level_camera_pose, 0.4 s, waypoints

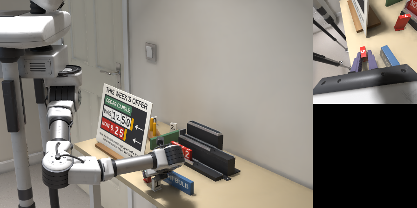R -31 721 1394, -37 63 69, 88 0 47, 17. Base. Camera 753, 0 31 95, 100 0 0
R492680598463563569588500547017 B500500500

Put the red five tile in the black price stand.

R492679599463563569588500547000
